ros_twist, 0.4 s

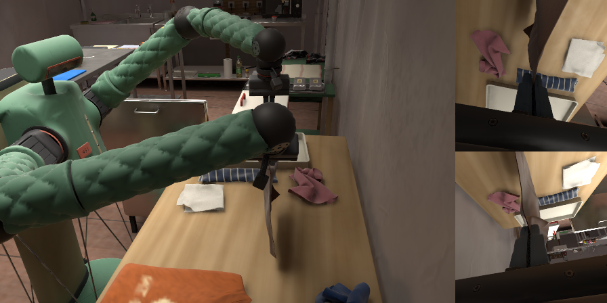R 809 -411 334, 0 71 -71, -100 0 0, 2. L 809 -143 337, 1 8 -100, -100 0 0, 2. Base. Camera 799 -1165 746, -10 88 -46, 99 9 -4

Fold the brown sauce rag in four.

right_twist: {linear: {x: 0.025, y: 0.007, z: 0.004}, angular: {x: 0.11, y: 0.00, z: -0.13}}
right_gripper: {position: 0.000}
left_twist: {linear: {x: 0.075, y: 0.026, z: 0.009}, angular: {x: 0.00, y: 0.00, z: -0.14}}
left_gripper: {position: 0.004}
cmd_vel: {linear: {x: 0.000, y: 0.000}, angular: {z: 0.000}}
